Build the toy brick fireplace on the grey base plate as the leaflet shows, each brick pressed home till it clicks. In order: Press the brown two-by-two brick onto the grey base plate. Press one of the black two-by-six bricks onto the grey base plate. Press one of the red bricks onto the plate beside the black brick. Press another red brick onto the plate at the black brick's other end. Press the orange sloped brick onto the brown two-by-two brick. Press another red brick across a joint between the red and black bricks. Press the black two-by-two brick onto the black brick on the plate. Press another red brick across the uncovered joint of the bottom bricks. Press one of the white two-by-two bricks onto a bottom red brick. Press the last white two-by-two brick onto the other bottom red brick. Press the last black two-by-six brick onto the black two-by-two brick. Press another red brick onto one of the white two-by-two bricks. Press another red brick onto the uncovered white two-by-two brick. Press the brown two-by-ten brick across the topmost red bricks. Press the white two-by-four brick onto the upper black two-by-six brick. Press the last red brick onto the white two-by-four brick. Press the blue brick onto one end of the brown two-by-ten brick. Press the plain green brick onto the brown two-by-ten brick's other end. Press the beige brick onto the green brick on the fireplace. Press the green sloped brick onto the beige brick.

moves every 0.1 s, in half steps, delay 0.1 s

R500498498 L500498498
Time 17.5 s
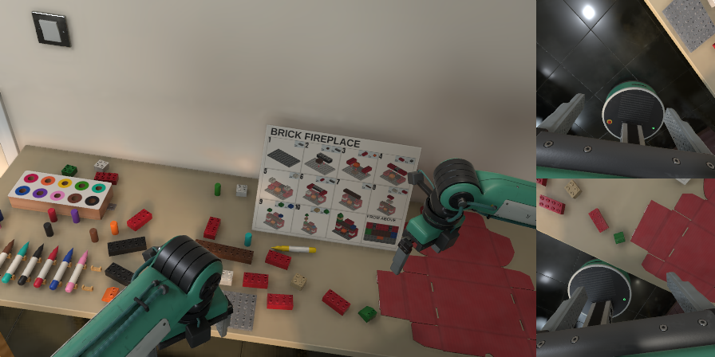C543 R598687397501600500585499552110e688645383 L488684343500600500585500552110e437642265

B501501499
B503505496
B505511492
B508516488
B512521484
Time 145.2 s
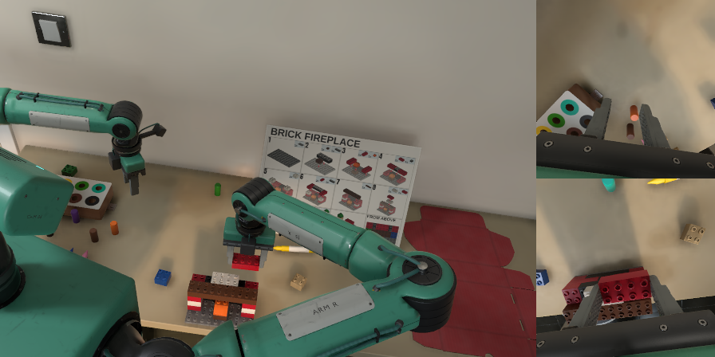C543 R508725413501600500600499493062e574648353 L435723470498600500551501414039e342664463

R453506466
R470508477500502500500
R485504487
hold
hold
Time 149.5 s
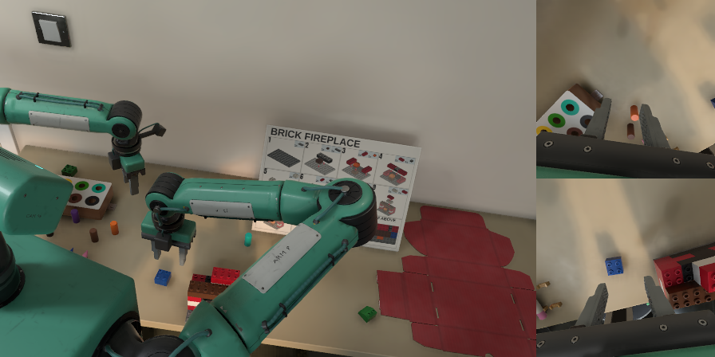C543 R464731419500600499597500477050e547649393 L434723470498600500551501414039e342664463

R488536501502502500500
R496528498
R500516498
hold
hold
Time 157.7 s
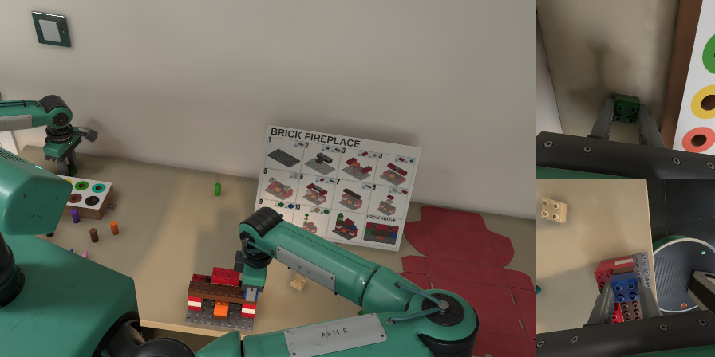C543 R516730399500600500492499400030e580651337 L379751509500600500474500403030e309674448

hold
hold
R500508496
R500514496
R501516494
R501516494498500500500
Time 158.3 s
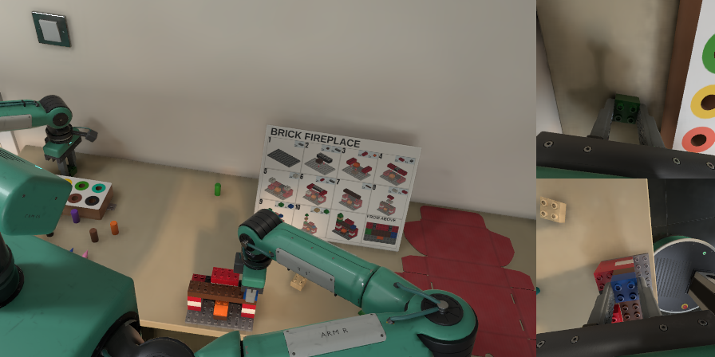C543 R515731399500600500492500400030e580652337 L379751509501600500474500403030e309674448

hold
hold
R500508496 L502476500
R500502496500500500500 L504452498
R500500496 L511436491
R500500496500500500510 L520436478e500474502
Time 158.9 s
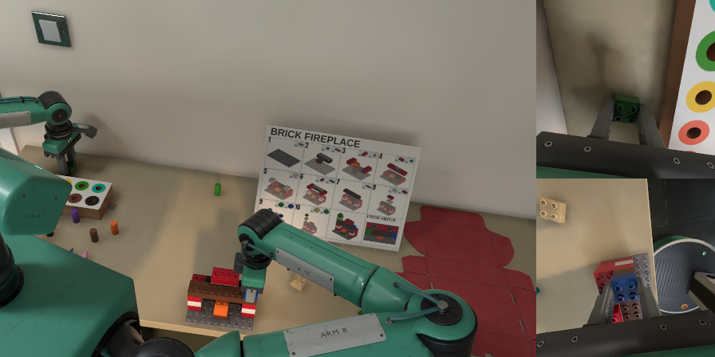C543 R516731399500600500491500400030e580652337 L379745509501600500474500403030e309672448

R500500498500500500509e498492504 L536444460500498500500
R500498498 L555456445500496500500
R500484500 L568466433
R502470500 L574476427500498500500
R508464503500502500500 L573480425500496500500
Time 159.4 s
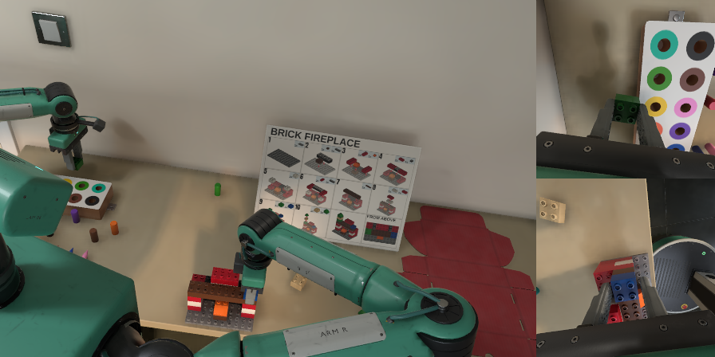C543 R516729399500600500491500400039e579650336 L392733496500600500476500403030e311668450

R517466510500508500500 L573484425e534492523
R536476525500514500500 L576486427498496498500e541490526
R553490535500520500511 L576488427
R564508544500526500500 L573492425500496500500
R567522548502528500500 L573492425500496500500
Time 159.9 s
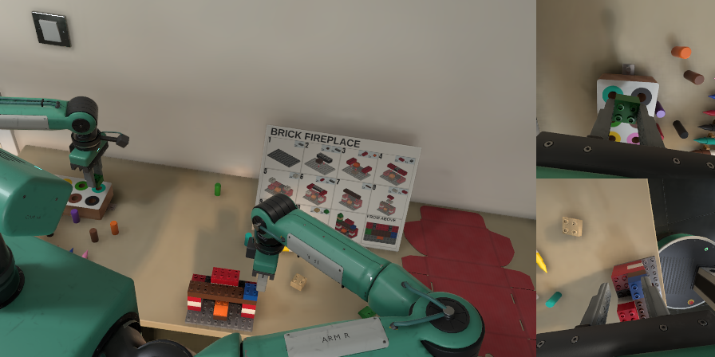C543 R525723406500600500479499402050e580650334 L412729475500600500479500402030e322667456

R569534550502528500500 L573492425
R571540548500528500500e498510520 L574494427500498500500e569496528
R567544546500526498500 L574494427500496500500e575496529
R558542541502524498500 L575494425500496498500e581500527
R539538529502516500500 L573494425500496498500e582500522
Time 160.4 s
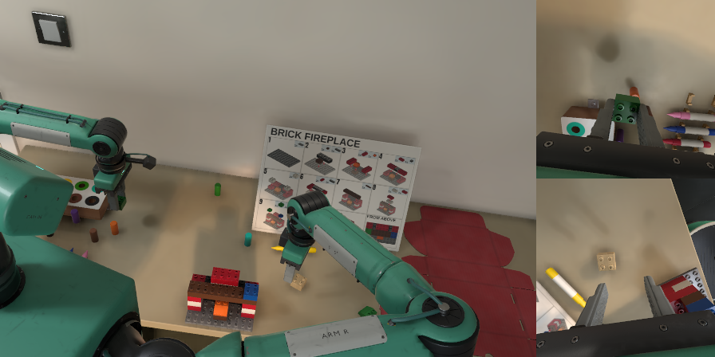C543 R544733419500600499455499411050e580653338 L432727455500600501483501401030e341666463

R524530516502510500500 L573494425e590502520
R511516507 L572494427498498500500e592502516
L574496427498496498500e595504511
L573496425500496498500e601500505
L573496425500496500500
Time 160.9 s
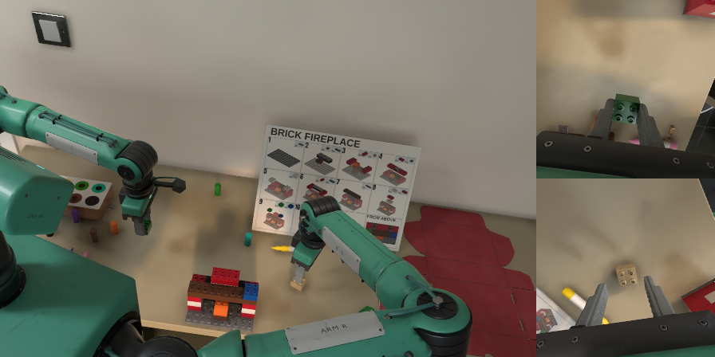C543 R549739422500600500449500414050e579655339 L452727435500600500486500401030e366666466

L573494425
L572496427500496498500
L570496427
L572496427500496498500
L568496431e594500475
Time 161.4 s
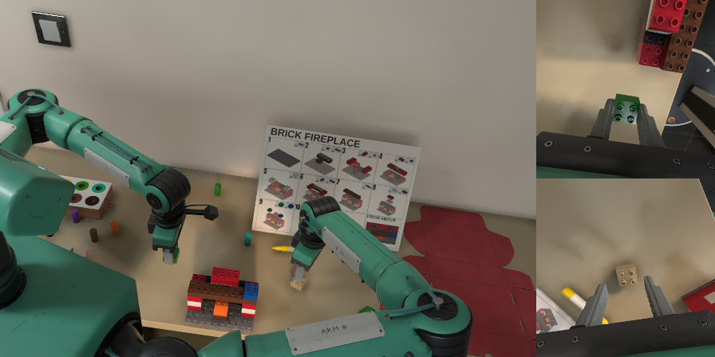C543 R548739422500600500449500414050e579655339 L472726415500600501489501401030e395667462

L559498440500498500500e580496473
L542500456
L525500472500498498500
L509500487
hold
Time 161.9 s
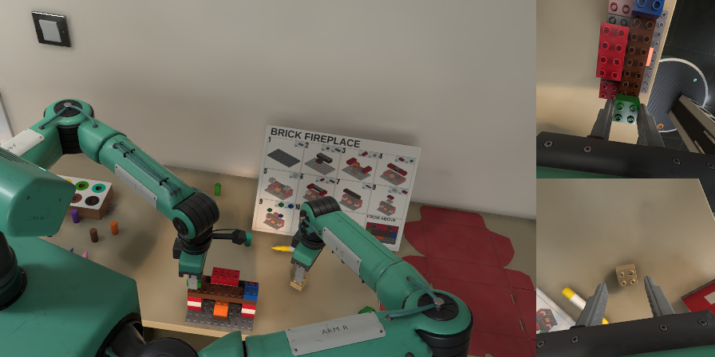C543 R549739422500600500449500414050e579655340 L484726402500600501491501400030e408667457

hold
hold
hold
hold
R496498498
hold
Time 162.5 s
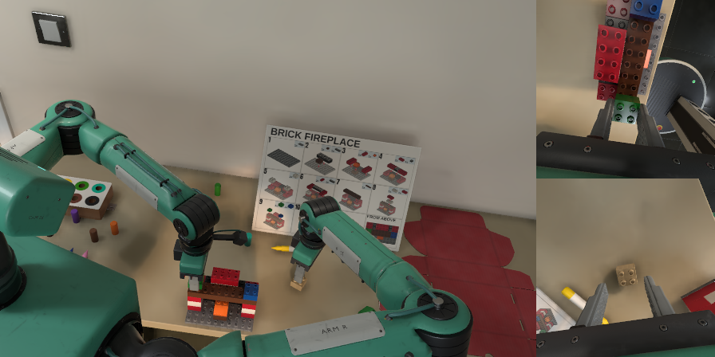C543 R548739422500600500449500414050e579655339 L484726402500600501491501400030e408667457

R496496500 L496498500
hold
hold
R498498498 L498498498
R496510498 L498502498
R494528499 L498512498
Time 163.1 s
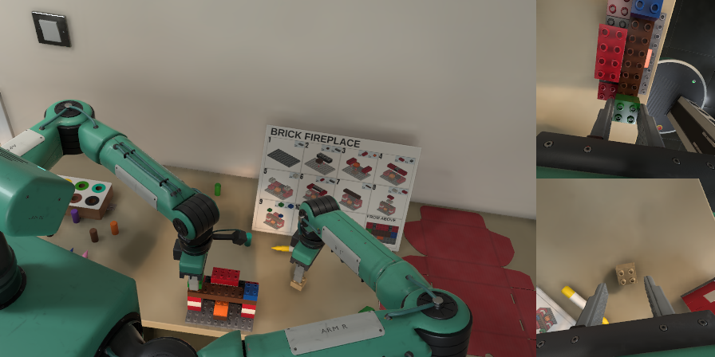C543 R548739422500600500449500414050e579655340 L484726402500600501491501400030e408667457

R492542499 L498516498500502502500
R494544501500498498500 L498514498
R496538500 L498510498500500500500
R498526498500500500500
R498514498
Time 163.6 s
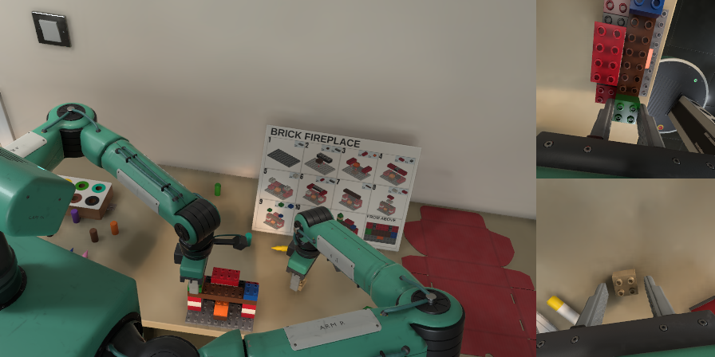C543 R547749422500600500450500413050e579659343 L484730402499600501491500400031e408669457

hold
hold
R498498498500500500460
R498498498500500500460
R498498498500500500460
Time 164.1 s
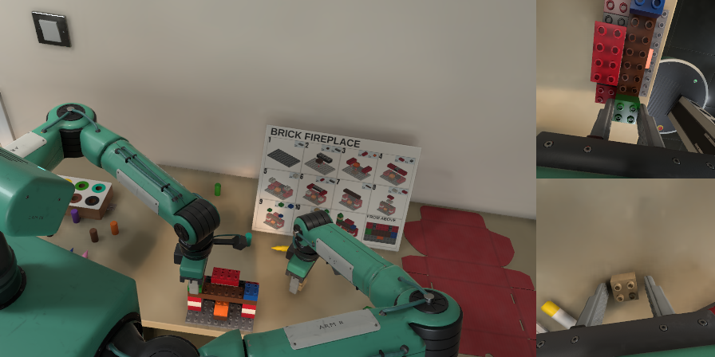C543 R547751422500600500450500413032e579660343 L484730402500600501491500400030e408669457

R498496500500500500490
R498496500500500500490
R498498498500500500490
R498498498
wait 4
L496508498
L496514498
L496518498500500502500
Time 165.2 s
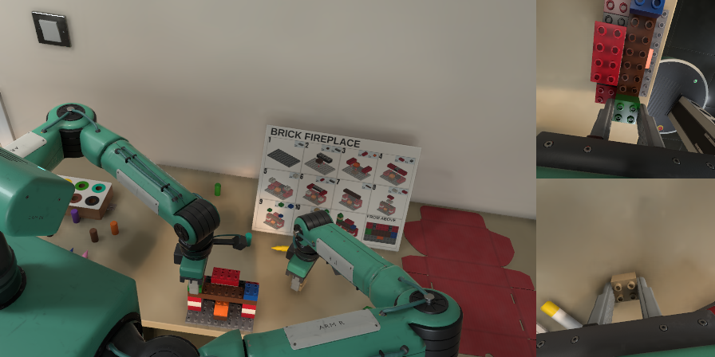C543 R547751422500600500450500413030e579660343 L484730402500600501491501400030e408669457

L496518498
hold
hold
L496510498500500500500
L498502498
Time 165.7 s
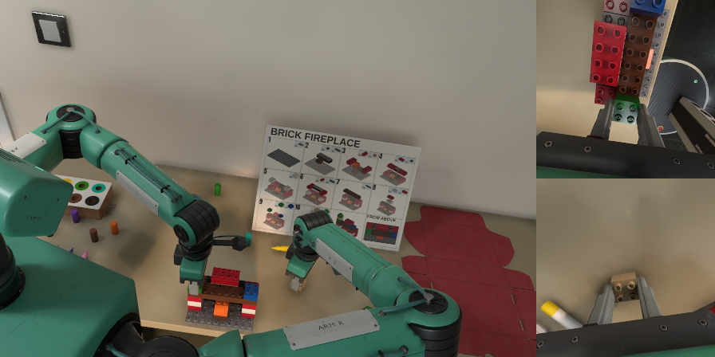C543 R547751422500600500450500413030e579660343 L484730402500600501491501400030e408669457

L498500498
L498498498500500500510
L498498498500500500509
hold
hold
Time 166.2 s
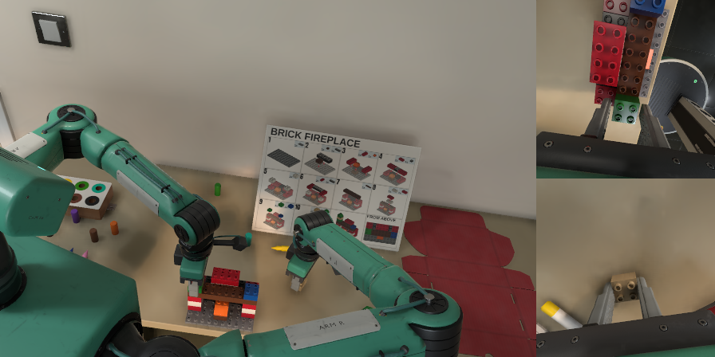C543 R547751422500600500450500413030e579660343 L484730402500600500491500400039e408669457

R498494498
R498476498 L498484500
R498456498500502498500 L496470500
R490438497500508498500e499474494 L491462509
R475430492500516500500e499472492 L482462524
R455430486500526500500e499472492 L468470547
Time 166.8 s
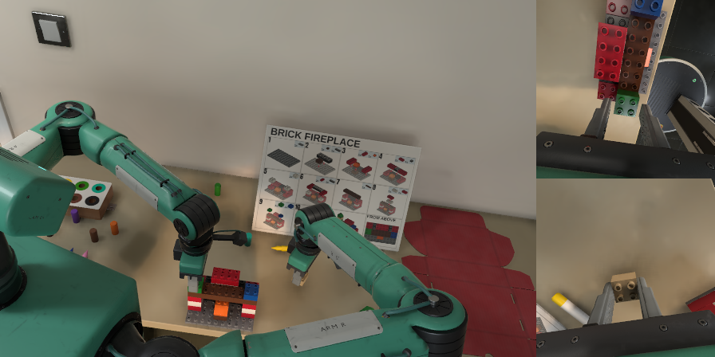C543 R547743422500600500448500415030e579656341 L484725403500600501491500400039e407667457

R438436480500534500500e496474500 L456480566
R423438475500536500500e494470505 L447488581
R417444474498536500500 L444494588
R417452472498538502500 L444500590
R417460472500538502500 L444502590e417500514
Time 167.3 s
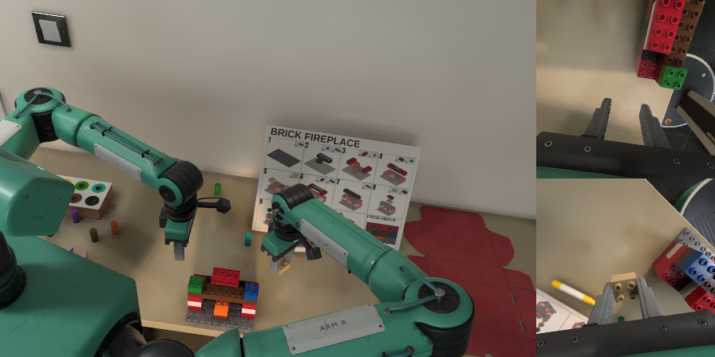C543 R528725416501600500423501437030e578647342 L471721424500600500491500400039e384665464

R417470472500538502500 L444504590502500502500e421494509
R417480472498538500500 L444506588
R417490472498538500500 L445508583
R417494474500536500500e477478552 L453506575
R415502472500536502500e473478557 L465506553500500502500
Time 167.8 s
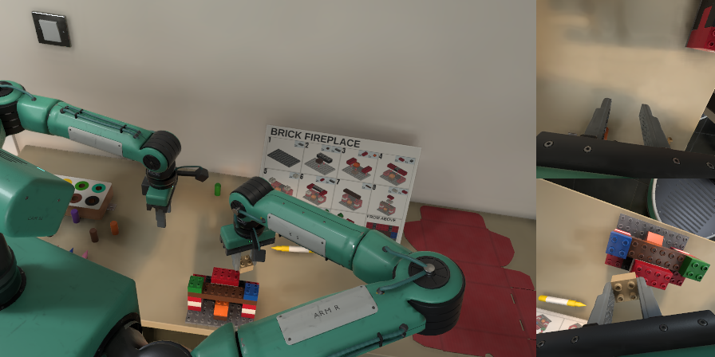C543 R508719410501600500407501464030e574643349 L459722446499600501491500400039e367665466

R417504472500538502500 L477504532
R423506473500538500500 L489502513
R432506476500538500500
R448506483500530500500
R469504489500522502500
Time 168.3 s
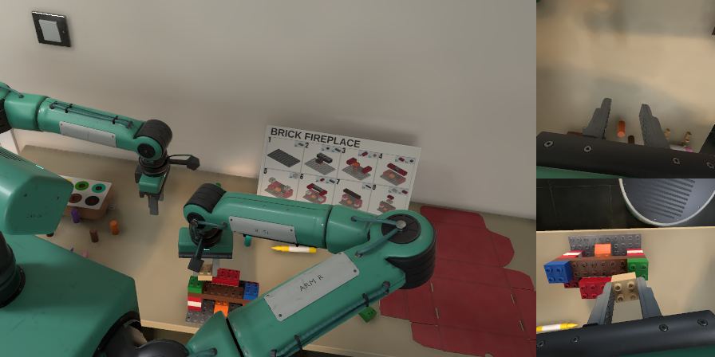C543 R486721403501600500400501501030e565638368 L454723455499600500491500400039e361665466

R485502493
hold
hold
R500498498
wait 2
R502508498500502498500
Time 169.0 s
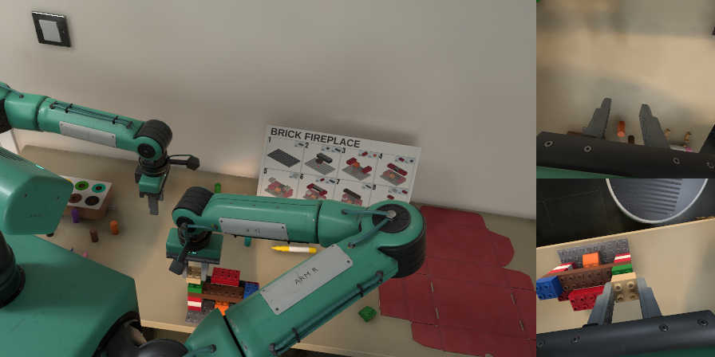C543 R484722402501600500400501508030e564638369 L454723455499600501491500400039e361665466

R502516498502502498500
R502516498
R500514498
hold
hold
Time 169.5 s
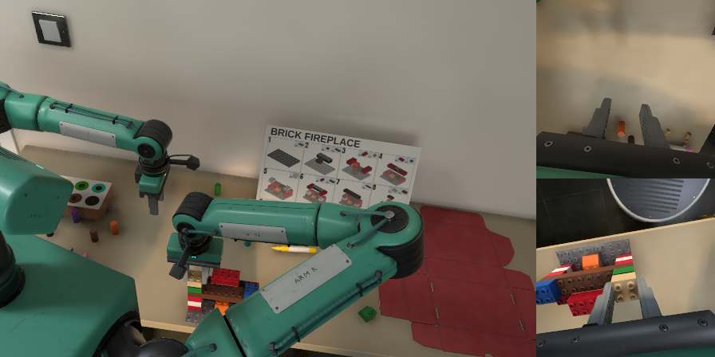C543 R484725402502600501400501509030e564640370 L454723455499600501491500400039e361665466

R498506498
R498512496e498504504
R500518496e498506504
R500518496
R500516496498500500500
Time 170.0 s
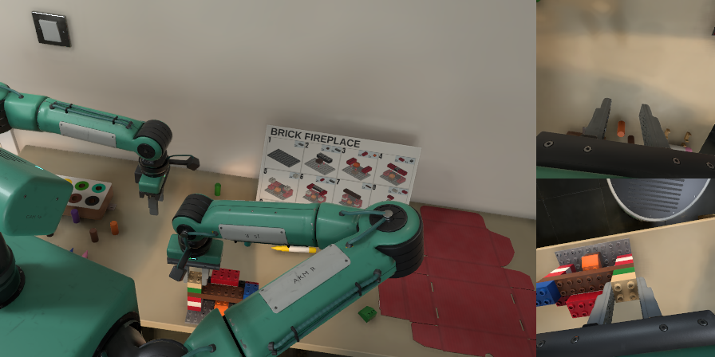C543 R484726402502600501400501509030e564639370 L454723455499600501491500400039e361665466

hold
hold
R498508496
R498500498500500500500
hold
R498500498500500500510
